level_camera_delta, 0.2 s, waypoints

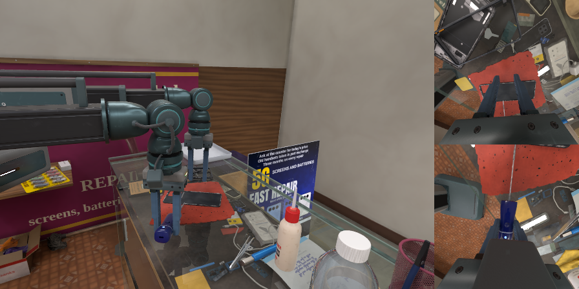R -97 338 446, -1 100 -3, 99 0 -10, 30. L -49 337 697, -1 99 -11, 100 0 -9, 31. Camera 378, 1 31 95, 100 -3 0

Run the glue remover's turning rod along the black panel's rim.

R502500500499500500493 L500500500
